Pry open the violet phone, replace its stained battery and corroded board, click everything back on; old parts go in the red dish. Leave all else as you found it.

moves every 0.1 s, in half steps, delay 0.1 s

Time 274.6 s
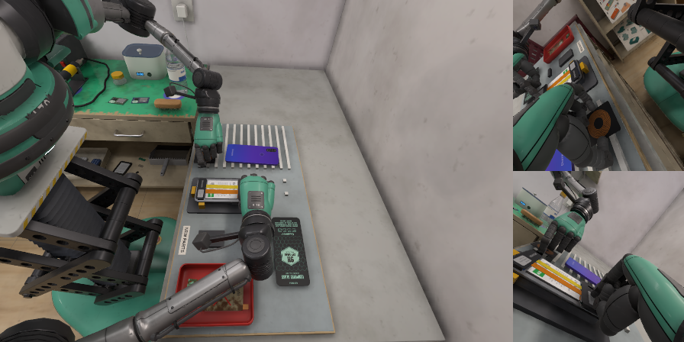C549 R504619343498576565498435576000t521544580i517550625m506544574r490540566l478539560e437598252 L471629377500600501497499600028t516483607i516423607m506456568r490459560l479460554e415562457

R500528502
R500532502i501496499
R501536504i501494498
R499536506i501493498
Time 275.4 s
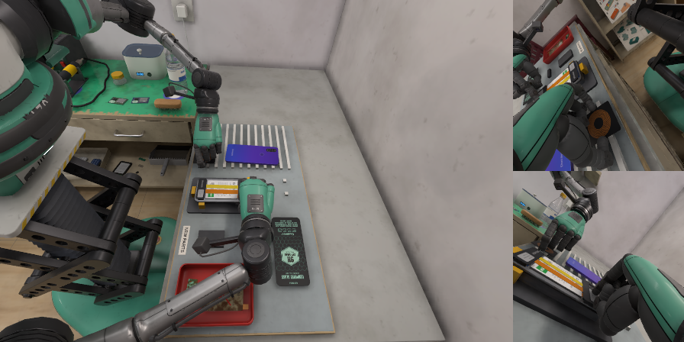C549 R504620342498575566497434575000t521544580i516555626m506544574r490540566l478539560e436599253 L470629376500600501497499600028t516483607i516423607m506456568r490459560l479460554e415562457

R502484502i502488496
R506474480e506486478
R511472448i501491497e503480467
R517482419i500502501
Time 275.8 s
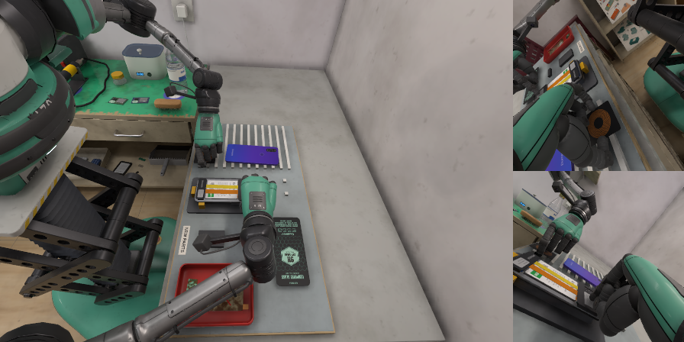C549 R506616338498577564498436577000t521543580i518543623m506544574r490540566l478539560e437597249 L471629377500600501497499600028t516483607i516423607m506456568r490459560l479460554e415562457

R522494403i499504501
R519500418i499503501
R513500444i500502501
R506500472i500502501
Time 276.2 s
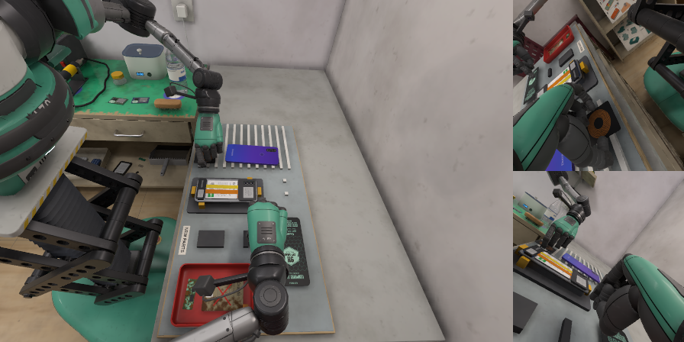C549 R509615321498577564498436577000t521544580i518545624m506544574r490540566l478539560e436594243 L471629377500600501497499600028t516483607i516423607m506456568r490459560l479460554e415562457

hold
Ri500501500
hold
L500500500
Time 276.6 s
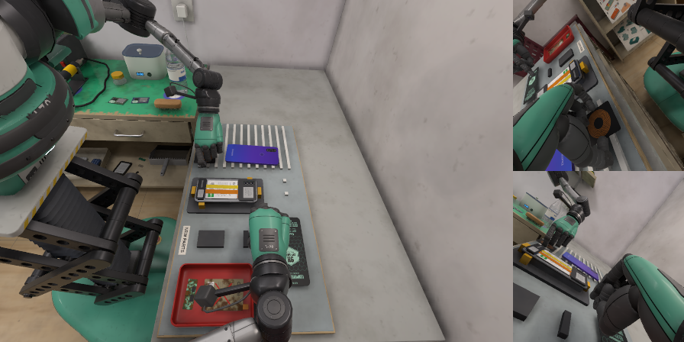C549 R510615319498577564498436577000t521544580i518546624m506544574r490540566l478539560e436594243 L471629377500600501497499600028t516483607i516423607m506456568r490459560l479460554e415562457

L500496500
Ri499502501 L500488498
L503474495
L507460486
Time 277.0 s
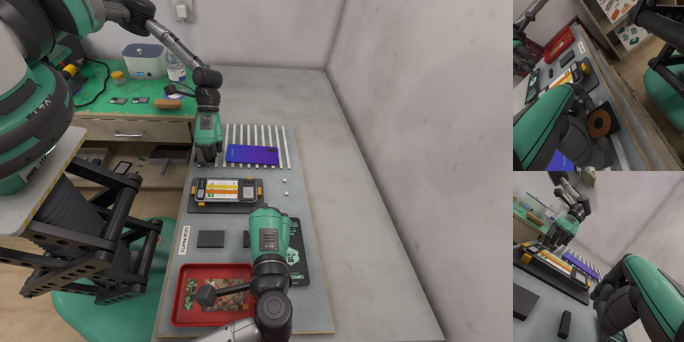C549 R510615319498577564498436577000t521544580i517546624m506544574r490540566l478539560e436594243 L471626376500600501497499600028t516483607i516423607m506456568r490459560l479460554e415561457

L520458461500498500500e534508487
L535464433
L544478417
L544494411500498500500
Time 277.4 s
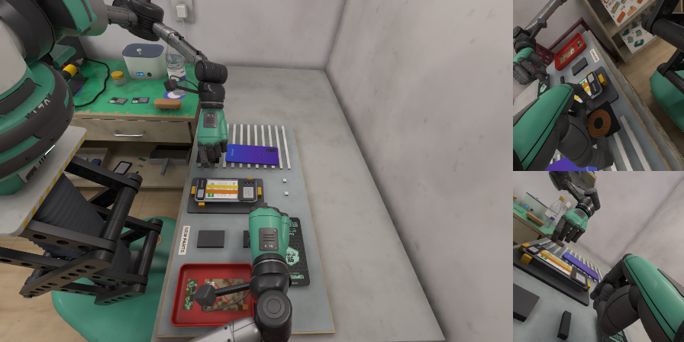C549 R509615319498577564498436577000t521544580i517547624m506544574r490540566l478539560e436593243 L476619367500600502496498600028t516483607i516423607m506456568r490459560l479460554e422564454

L544500411
L543502415
L531508436
L518514461
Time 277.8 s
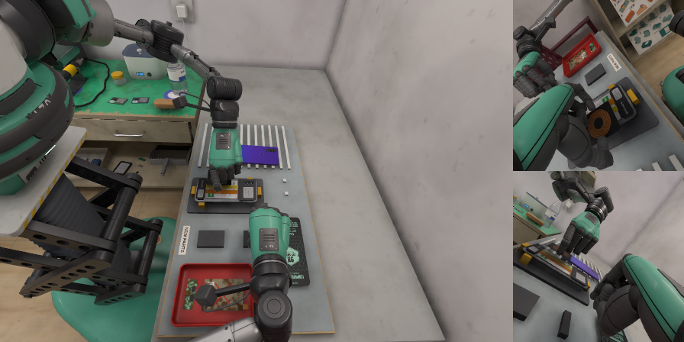C549 R510615319498577564498436577000t521544580i517547624m506544574r490540566l478539560e436594243 L486619348500600502495498600028t516483607i516423607m506456568r490459560l479460554e438573441

L509510484t501497499m500500499
hold
hold
hold
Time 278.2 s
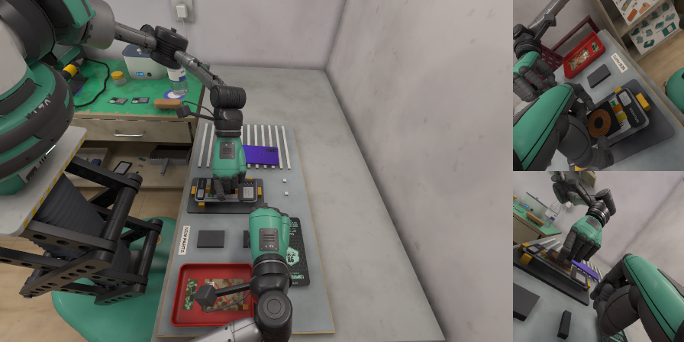C549 R510615319498577564498436577000t521544580i517547624m506544574r490540566l478539560e436594243 L488621345500600502495498600028t517482607i516423607m506456567r490459560l479460554e441576436

hold
hold
L498498498
L496498499
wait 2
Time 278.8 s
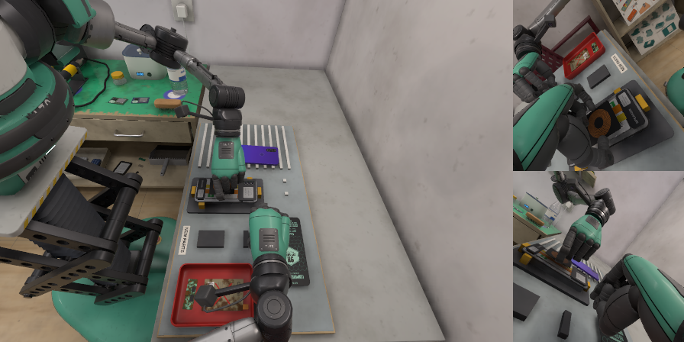C549 R510615319498577564498436577000t521544580i517547624m506544574r490540566l478539560e436594243 L487621345500600502495498600028t517482607i516423607m506456567r490459560l479460554e441576436

hold
L500506498498502500500
L499512496498506500500
L499512496500506500500
L500508498
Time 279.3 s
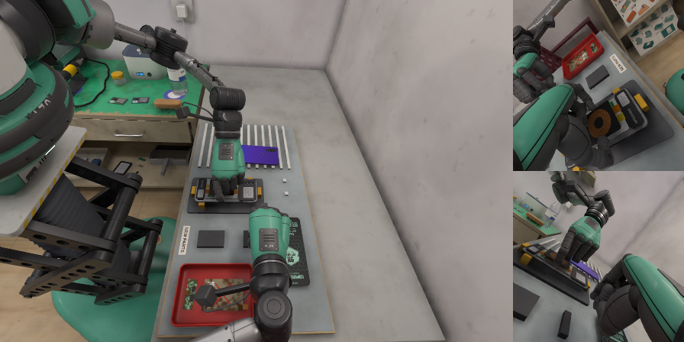C549 R510615319498577564498436577000t521544580i517547624m506544574r490540566l478539560e436594243 L487623344500600501498499600028t517482607i516423607m506456567r490459560l479460554e441577436

L500504500
hold
hold
Lt500498500i500502500
Lt500501500i500501500
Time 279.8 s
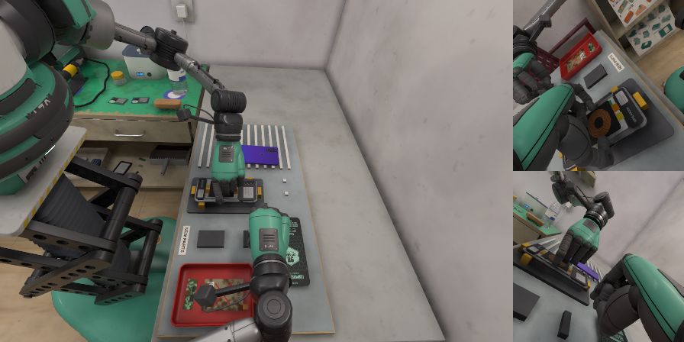C549 R510615319498577564498436577000t521544580i517547624m506544574r490540566l478539560e436594243 L487623344500600501498499600029t517483607i516423607m506456567r490459560l479460554e441577435

Li500499500
Lt500502500i500498501
hold
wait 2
Li499498501
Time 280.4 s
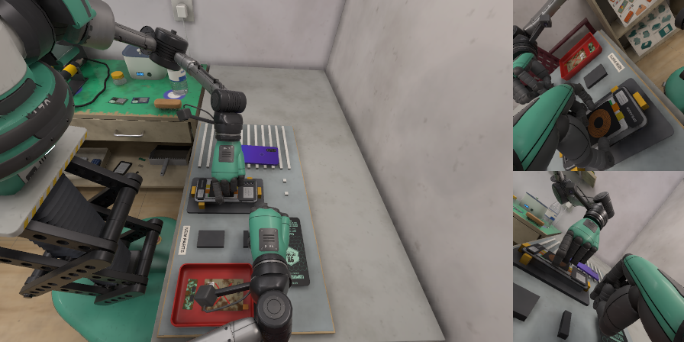C549 R510615319498577564498436577000t521544580i517547624m506544574r490540566l478539560e436594243 L487623344500600501498499600030t517484607i516422608m506456567r490459560l479460554e441577435

hold
hold
Li499498502
hold
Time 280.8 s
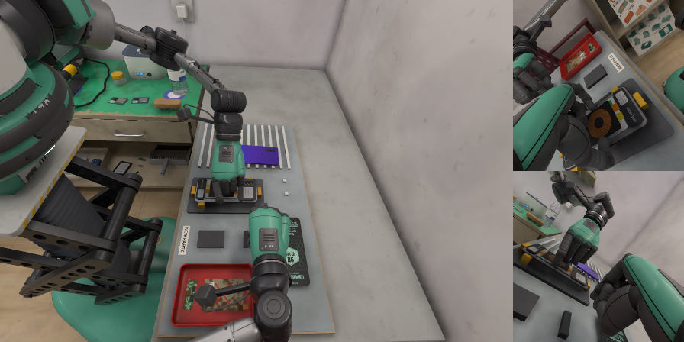C549 R510615319498577564498436577000t521544580i517547624m506544574r490540566l478539560e436594243 L487623344500600501498499600031t517484607i516422608m506456567r490459560l479460554e441577435

L500492502t499505507i499491510m500500501r500500501l500500501
L503476505t499509513i499483517m500500504r500501503l500500502
L513470522t499514516i501481515m500500505r500501504
L527472549t501515510i501489506m500500505r500501504l500500502
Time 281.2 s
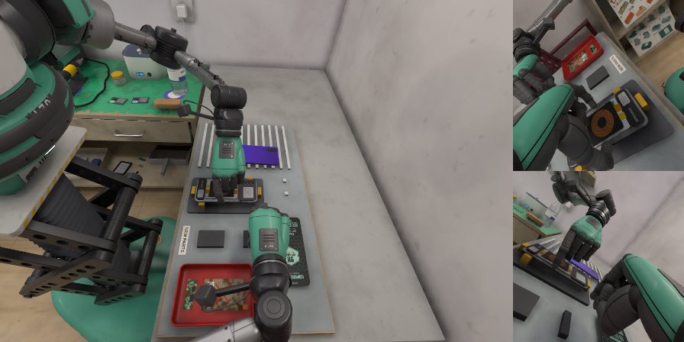C549 R510615319498577564498436577000t521544580i517547624m506544574r490540566l478539560e436594243 L488619346500600501498499600049t516494620i515404625m506456570r491460563l478460556e441575437

R491500508 L538482572498498500500t499510505l500500502
R478500523 L539492580t499505501i499500500m500500502r500500502e482476530
R460500541 L540498581498498500500l500500502
R443500559 L541498579i500501500m500500501
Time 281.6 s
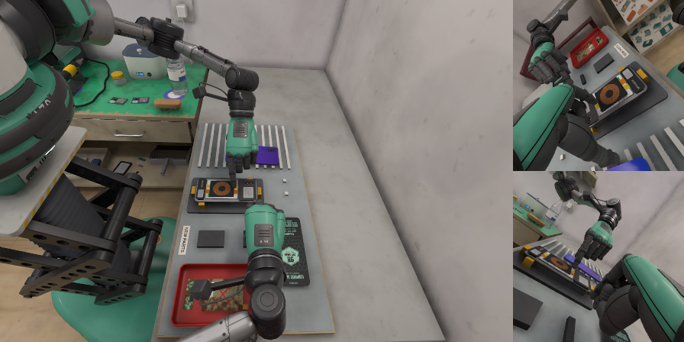C549 R505615324498577564498436577000t521544580i517547624m506544574r490540566l478539560e433595242 L497617362500600499497501600060t515504625i515401626m506456574r491460566l478460558e437570443

R433502571e471516496 L539502580l501501502
R430500574e473514498 L539506580
R440504564e476514503 L532514565500498500500
R457510546502500500500e481512508 L521520541
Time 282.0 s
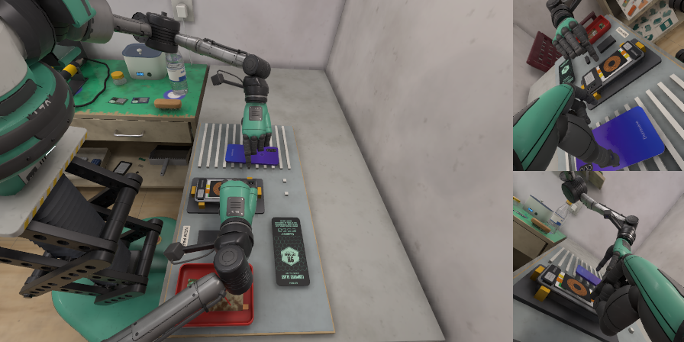C549 R491616339498577564498436577000t521544580i517547624m506544574r490540566l478539560e427598242 L505618378500600499496501600060t515504625i515402626m506456574r491460566l479461560e436569445

R475510526 L508520519500500500500
L503510505
hold
hold
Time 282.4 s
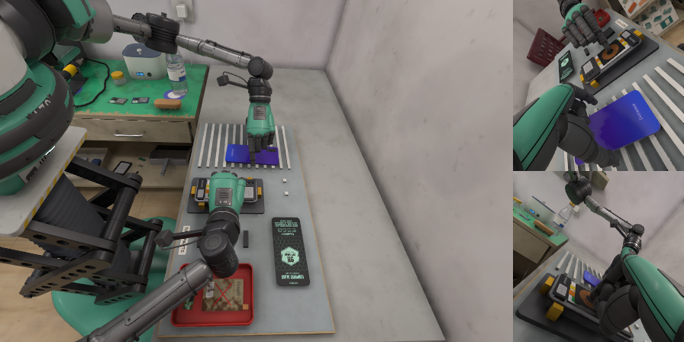C549 R488618342498577564498436577000t521544580i517547624m506544574r490540566l478539560e426599243 L506621381500600498496502600060t515504625i515402626m506456574r491460566l479461560e435570445

R500500500
R500502502 L500504498
R500508502 L499514496
R500512502 L499518496
R500514500500498500500 L502516498
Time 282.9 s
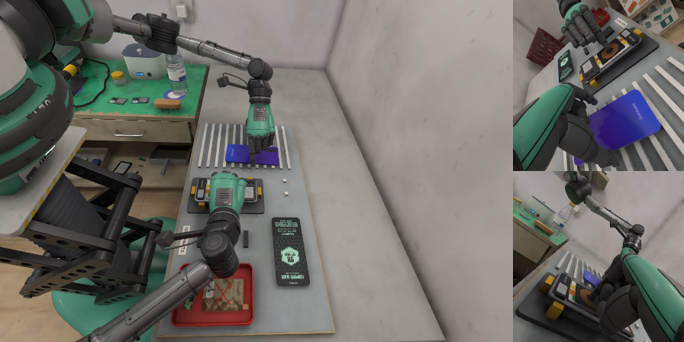C549 R488619343498577564498436577000t521544580i517547624m506544574r490540566l478539560e426600243 L506622380500600499496501600060t515504625i515402626m506456574r491460566l479461560e436570444

R500516500 L502512500
R500522500i500501500 L500510500
R498526500 L500508502
R498532502
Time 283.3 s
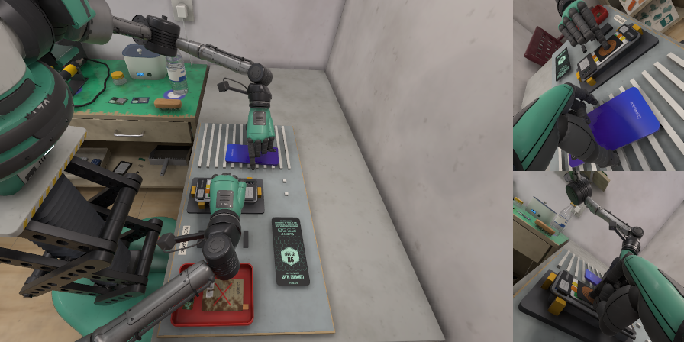C549 R488620342498576565497435576000t521544580i517549625m506544574r490540566l478539560e425600244 L506625380500600499497501600060t515504625i515402626m506456574r491460566l479461560e436571443

R499534504
Ri500498499
Ri500497499
hold
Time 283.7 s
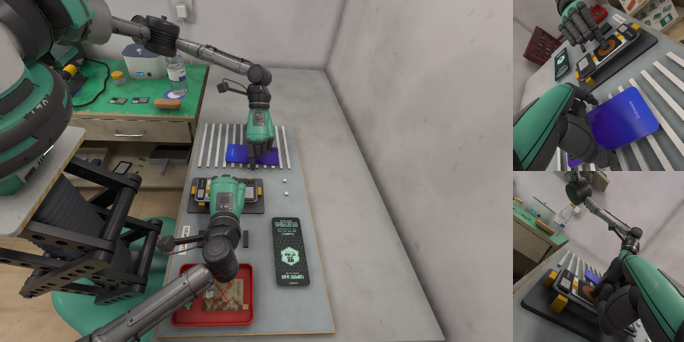C549 R488620342498575566497434575000t521544580i517550625m506544574r490540566l478539560e425600245 L506625380500600499497501600060t514504624i515402626m506456574r491460566l479461560e436571443

hold
R499506504i501496499 Lt501495500i500505500
R500484502 Lt501492499i500510497
R504474489 Lt502492498i500506499
R509472467i500498499 Lt501489501i500508501m500500499r499500499l500500499
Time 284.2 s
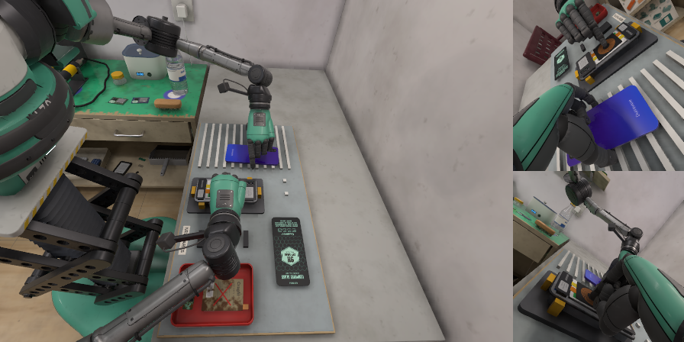C549 R488618342497577564497436576000t521544580i518547624m506544574r490540566l478539560e426600244 L506626380500600499496501600051t515500624i515410624m506456574r491460566l479461560e436571444

R513482446i500501500 Lt501482501i501516502m500500497r500500497l500500497
R518494431 Lt500479501i501523500
R519500426i500501501 L500500498t501480499m500500497r500500497l501500497
R519500428i500501501e496482472 Lt501479499m500500497r500500497l501499497
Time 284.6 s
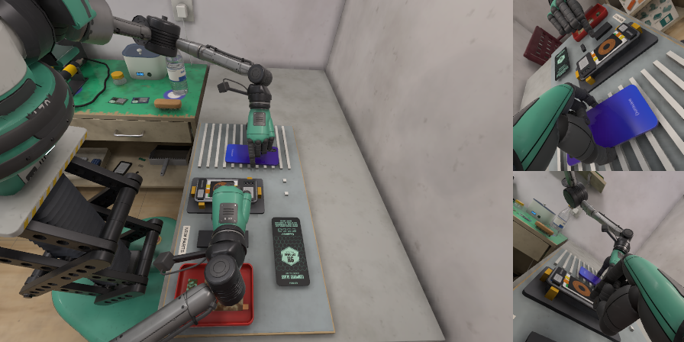C549 R492615330498576564497436576000t521544580i518547624m506544574r490540566l478539560e425597239 L506626380500600499497501600047t514496625i515412626m506456571r491460563l479461557e436571444

R515502444 Lm500500497
R510500461 Lm500500497r500500497l500500498
R504500481 Lm500500497r500500497l500500498
hold
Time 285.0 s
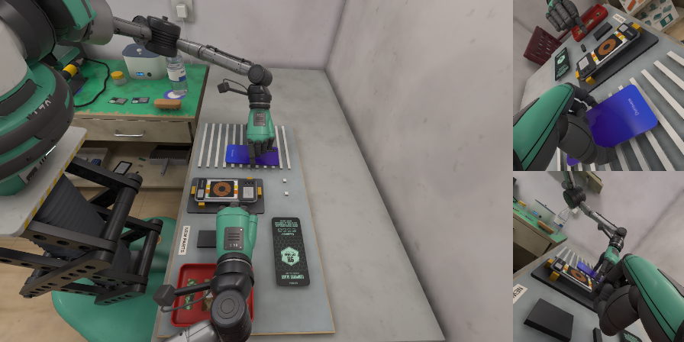C549 R495615319498576565497435576000t521544580i518547624m506544574r490540566l478539560e424594235 L506626380500600498497502600047t514496625i515412626m506456568r491460560l479460554e436571444

R500500500 Lm500500497r499499498l500499498
hold
Lt501484500i501516500r500499499
Lt500495500i500505500m500500501r501500500
Lt500501500i500499500m500500502r501501501l500501501
Lt500501500i500499500r500501501
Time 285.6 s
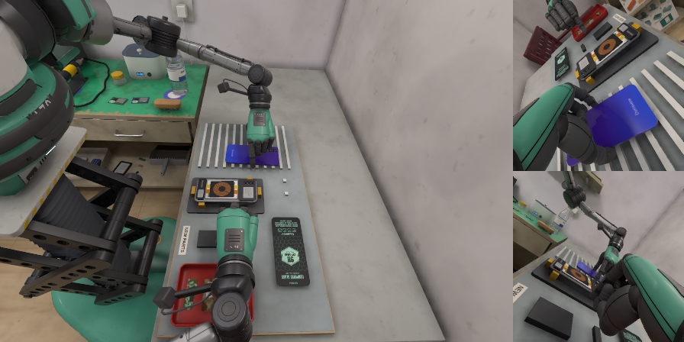C549 R495615319498576564497436576000t521544580i518547624m506544574r490540566l478539560e424594235 L506626380500600498496502600047t514496625i515411626m506456565r491459557l479459552e436571444

Lt500502500i500499500
Lt500502500i500498500
Lt500506500i500494500m500500501r500500501l501500501
Li500494500m500500504r500500503l500500503
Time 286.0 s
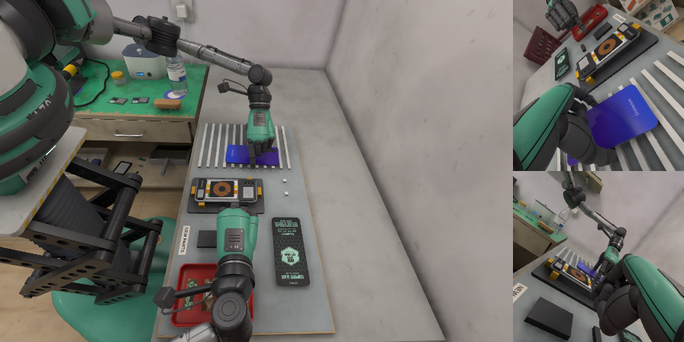C549 R495615319498576564497436576000t521544580i518547624m506544574r490540566l478539560e424594235 L506626380500600498496502600051t514499624i515409626m506456566r491460558l478460553e436571444

Lt501504500m500500506r500500503l500500503
Lm500500506l500500503
Lr500500502l500500503
Li501499500m500500502l500500502
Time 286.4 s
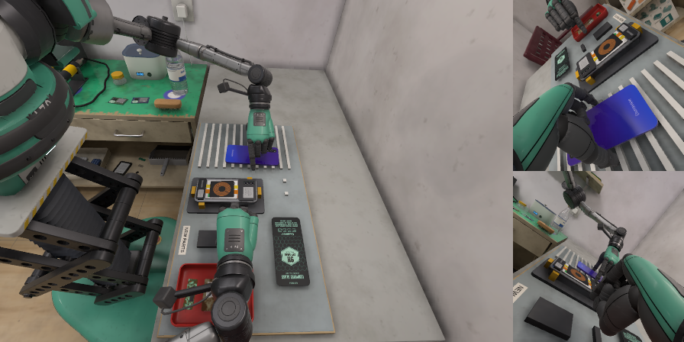C549 R495615319498576564497436576000t521544580i518547624m506544574r490540566l478539560e424594235 L506626380500600499496501600059t514504624i514403626m506456572r491460561l478460556e436571444

Lr500500502l500500502
Lt501501500r499500502
hold
L500496500r500500502
L500484500
L500472500r500499501
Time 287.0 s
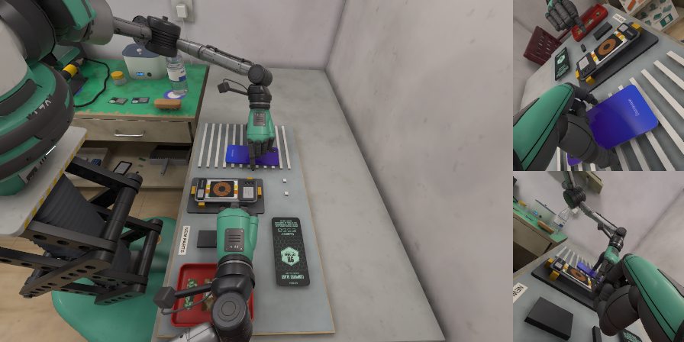C549 R495615319498576564497436576000t521544580i518547624m506544574r490540566l478539560e424594235 L506625380500600499497501600060t515504624i515402626m506456574r490460565l478461559e436571444

L500474500
L500484500
L500494500500502500500
hold
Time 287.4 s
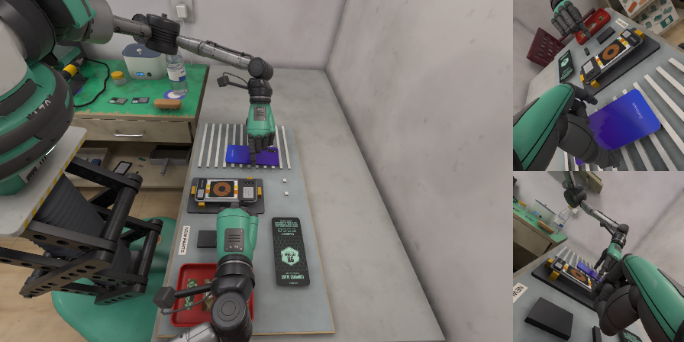C549 R495615319498576564497436576000t521544580i518547624m506544574r490540566l478539560e424594235 L506621380500600499496501600061t515505624i515402626m506456574r490460566l478461559e436570444

hold
L500510498
L499520496
L497520497
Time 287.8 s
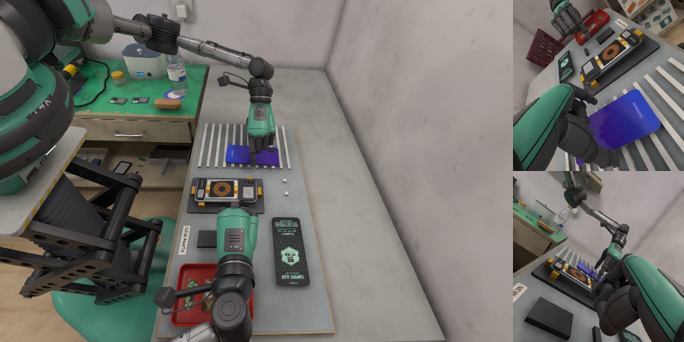C549 R495615319498576564497436576000t521544580i518547624m506544574r490540566l478539560e424594235 L506622380500600499497501600061t515505624i515402626m506456574r490460566l478461559e436570444

L500514498
L500510500
L500508500
hold
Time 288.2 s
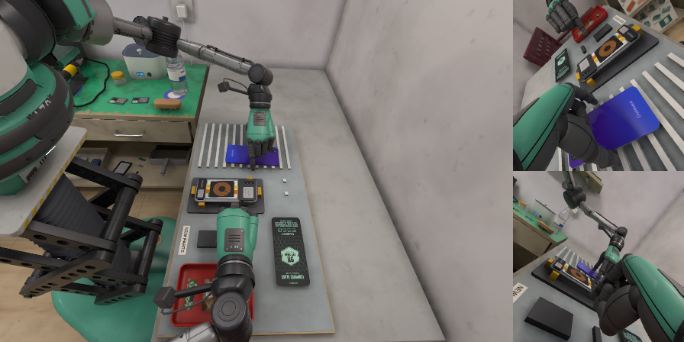C549 R495615319498576564497436576000t521544580i518547624m506544574r490540566l478539560e424594235 L506625379500600499497501600061t515505624i515402626m506456574r490460566l478461559e436572443

hold
hold
L498500500t500495500i500505500
Lt500491499i500510497
Lt500491498i499506499
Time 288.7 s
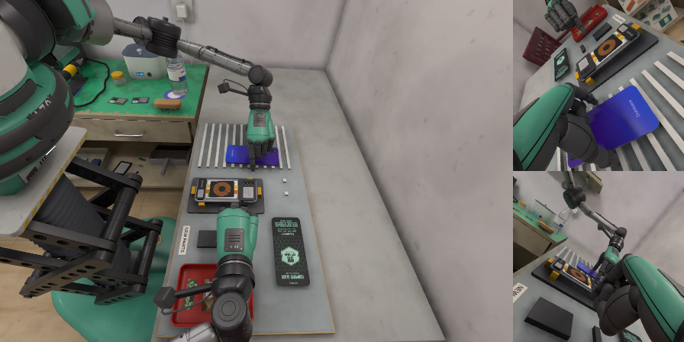C549 R495615319498576564497436576000t521544580i518547624m506544574r490540566l478539560e424594235 L506626379500600499497501600059t515504624i515403626m506456574r490460566l478461559e436572443

Lt501491501i500507501m500500499l501500500
Lt501484501i501515502m500500497r500500497l501500498
Lt501479500i501523500
Li501522499m500500497r500500497l501500497
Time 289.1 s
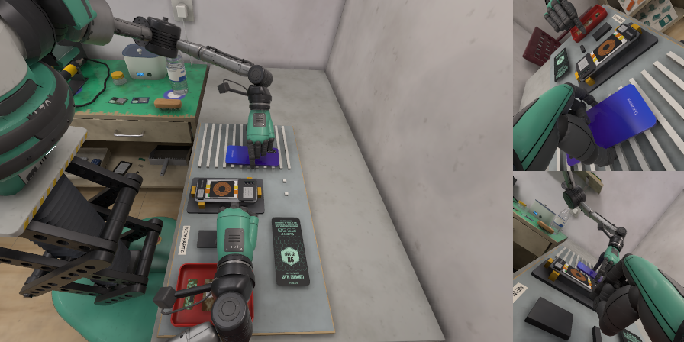C549 R495615319498576564497436576000t521544580i518547624m506544574r490540566l478539560e424594235 L506626379500600499497501600048t514496624i515410626m506456573r490460565l479460559e436572443

Lt501479499m500500497r500500497
Lm500500497l500500498
Lm500500497r500500497l500500498
Lm500500497l500500498
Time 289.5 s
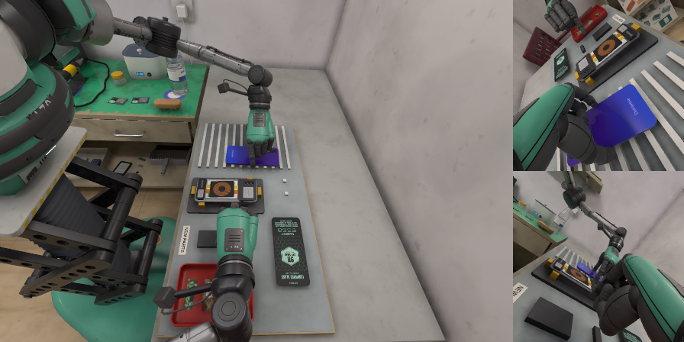C549 R495615319498576564497436576000t521544580i518547624m506544574r490540566l478539560e424594235 L506626379500600499497501600047t514495624i515411626m506456568r490460561l479460555e436572443

L500496500i502521499m500500497r500499497l500499498
L500492500
L499480496m500500497r500499498l500499498
L496464491500498500500
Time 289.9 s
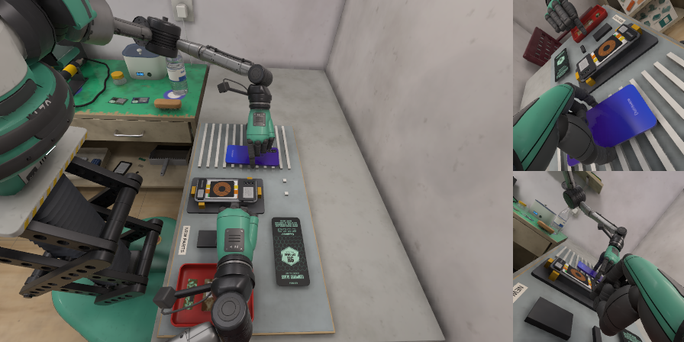C549 R495615319498576564497436576000t521544580i518547624m506544574r490540566l478539560e424594235 L506625379500600499497501600047t514495624i515411626m506456565r490459558l479460553e436572443

L485460468m500499498r500499498l500499498
L470466437500498500500e506490501
L461478414500498500500
L458488407r499498499
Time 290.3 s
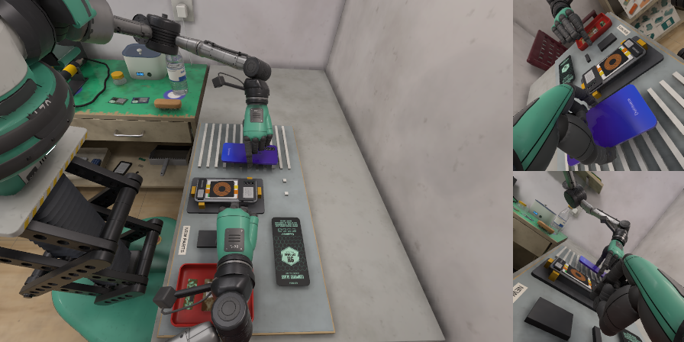C549 R495615319498576564497436576000t521544580i518547624m506544574r490540566l478539560e424594235 L503618372500600499496501600047t514495624i515411626m506455563r490458556l478458551e436570444

L457494405498498500500
L456496407498496500500
L462500420
L472504445
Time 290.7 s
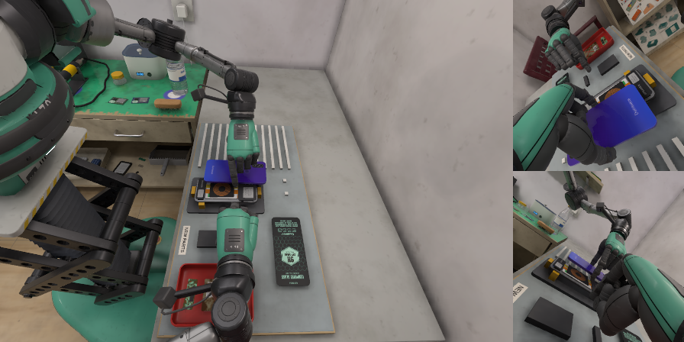C549 R495615319497576564497436576000t521544580i518547624m506544574r490540566l478539560e424594235 L494616352500600499494501600047t514495624i515411626m506455563r490457555l478458551e440573440

L485504468
hold
hold
L500500502
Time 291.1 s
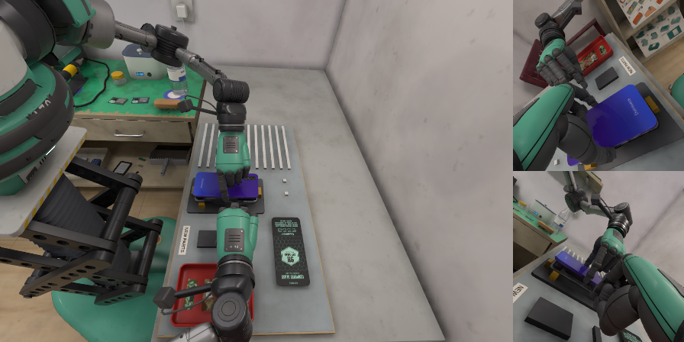C549 R495615319498576564497436576000t521544580i518547624m506544574r490540566l478539560e424594235 L490617344500600499494501600047t514495624i515411626m506455563r490457555l478458551e442575436

hold
L500504500500498500500
L500512498500496498500
L498518498
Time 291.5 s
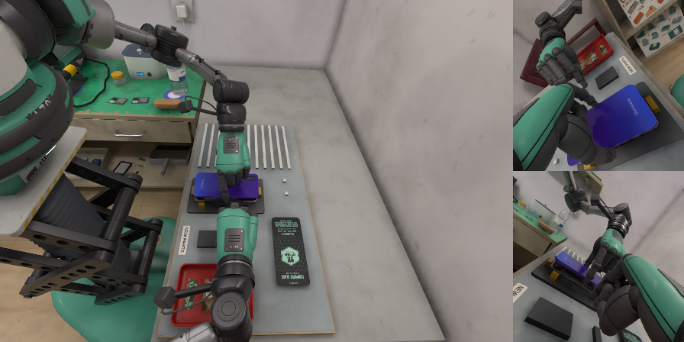C549 R495615319498576564497436576000t521544580i518547624m506544574r490540566l478539560e424594235 L490619344501600498492502600047t514495624i515411626m506455563r490457555l478458551e441575437

L498516498
L500512500
L500508500
L500506500
